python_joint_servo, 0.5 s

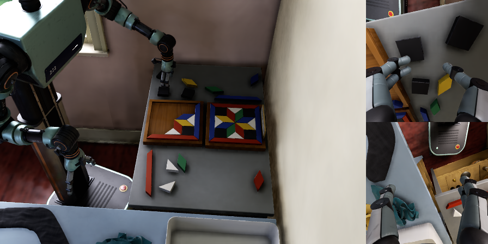R joints -27 3 135 3 -108 -87, 262 -243 170, 0 0 -100, 0 100 0, 126, tips 0 -75 146, 12 74 147, -12 74 147. L joints -23 48 93 47 -69 -82, 301 484 57, 0 0 -100, -10 100 0, 62, tips 0 40 140, 12 -40 141, -12 -39 140. Torso joints 885. Base. Camera 945 -823 1402, -26 60 -75, 92 39 -1
right.servo_j([-0.467, 0.059, 2.353, 0.056, -1.886, -1.527])
right.gripper.move(0.126)
right.move_thumb(0.000, -0.075, 0.146)
right.move_index(0.012, 0.074, 0.147)
right.move_middle(-0.012, 0.074, 0.147)
left.servo_j([-0.407, 0.833, 1.630, 0.813, -1.200, -1.426])
left.gripper.move(0.062)
left.move_thumb(0.000, 0.040, 0.140)
left.move_index(0.012, -0.040, 0.141)
left.move_middle(-0.012, -0.039, 0.140)
torso.move(0.885)
base.move(0.000, 0.000, 0.000)

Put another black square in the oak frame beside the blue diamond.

right.servo_j([-0.468, 0.058, 2.353, 0.055, -1.886, -1.528])
left.servo_j([-0.626, 1.028, 1.521, 1.063, -0.916, -1.771])
left.move_thumb(0.000, 0.041, 0.139)
left.move_middle(-0.012, -0.040, 0.141)
